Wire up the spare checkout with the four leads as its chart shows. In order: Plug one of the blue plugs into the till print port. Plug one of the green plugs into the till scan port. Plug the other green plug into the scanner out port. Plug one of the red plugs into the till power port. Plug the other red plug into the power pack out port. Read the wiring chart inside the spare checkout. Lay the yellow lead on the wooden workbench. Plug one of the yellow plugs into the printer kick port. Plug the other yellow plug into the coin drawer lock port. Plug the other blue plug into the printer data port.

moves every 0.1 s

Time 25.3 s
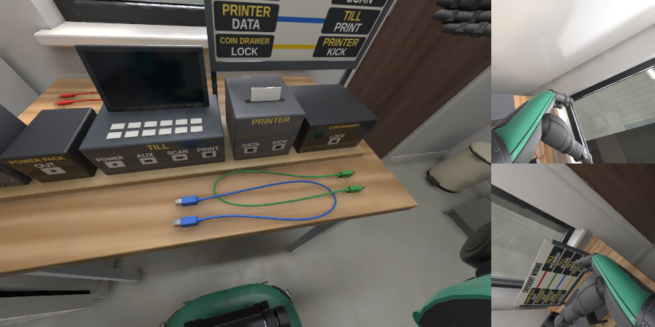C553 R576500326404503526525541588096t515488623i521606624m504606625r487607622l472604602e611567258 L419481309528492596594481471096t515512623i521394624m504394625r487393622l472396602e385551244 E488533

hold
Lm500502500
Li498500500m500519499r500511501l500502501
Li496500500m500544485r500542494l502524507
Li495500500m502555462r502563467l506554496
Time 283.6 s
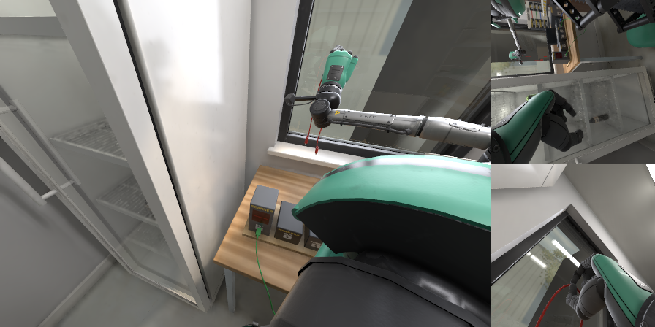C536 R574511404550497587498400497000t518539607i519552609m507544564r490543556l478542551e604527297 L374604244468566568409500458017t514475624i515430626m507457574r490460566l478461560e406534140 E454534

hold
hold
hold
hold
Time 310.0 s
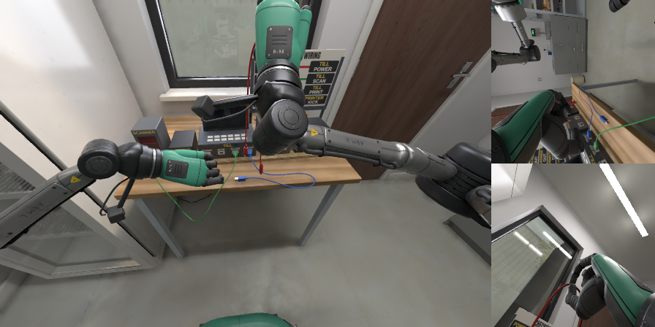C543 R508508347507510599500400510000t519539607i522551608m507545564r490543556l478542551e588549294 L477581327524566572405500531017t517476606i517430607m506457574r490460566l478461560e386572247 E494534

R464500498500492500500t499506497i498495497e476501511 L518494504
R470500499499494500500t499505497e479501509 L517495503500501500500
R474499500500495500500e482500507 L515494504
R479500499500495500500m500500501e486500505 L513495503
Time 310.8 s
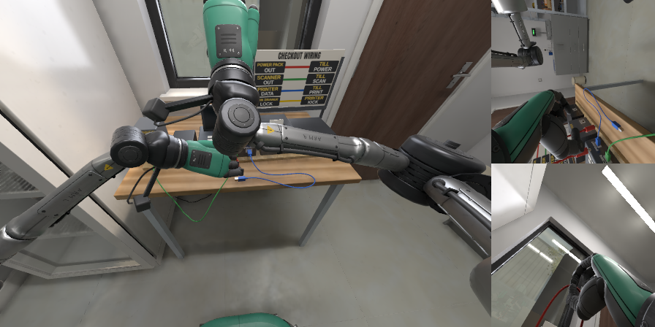C543 R489508347494510599499401510000t518538607i520551609m507545564r490543556l478542551e575549299 L488578330524566571405500532017t517476606i517430607m506457574r490460566l478461560e394575258 E494534

L503498500
L500499500
hold
hold
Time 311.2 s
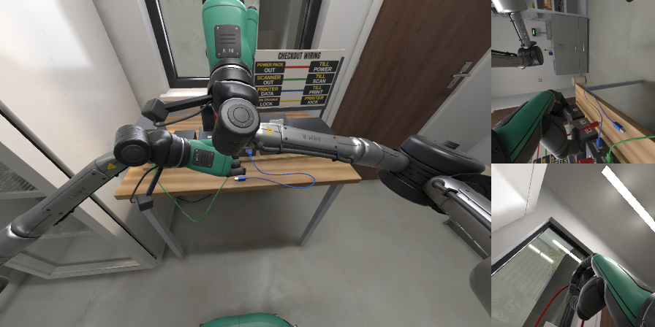C543 R489508347494510599499401510000t518538607i520551609m507545564r490543556l478542551e576549299 L489577330524566571405500532017t517476606i517430607m506457574r490460566l478461560e395575258 E494534

hold
hold
R500499500 L500500500
hold
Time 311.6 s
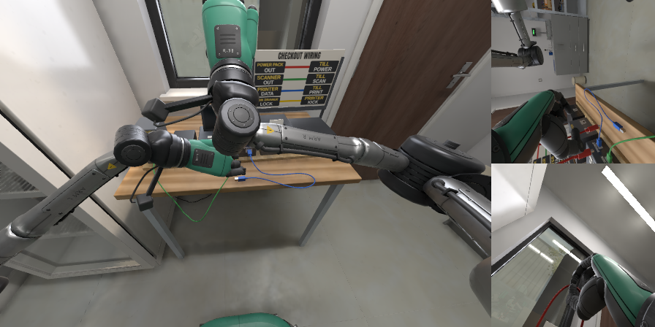C543 R489508347494510599499401510000t518538607i520551609m507545564r490543556l478542551e576549299 L489577330524566571405500532017t517476606i517430607m506457574r490460566l478461560e395575258 E494534

hold
L500500500
hold
hold
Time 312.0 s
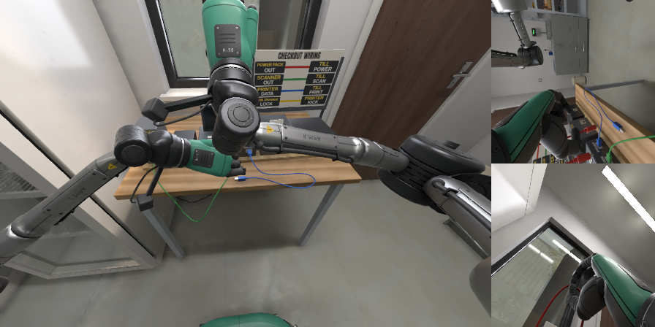C543 R489508347494510599499401510000t518538607i520551609m507545564r490543556l478542551e576549299 L489578330524566571405500532017t517476606i517430607m506457574r490460566l478461560e395575258 E494534

hold
hold
hold
hold
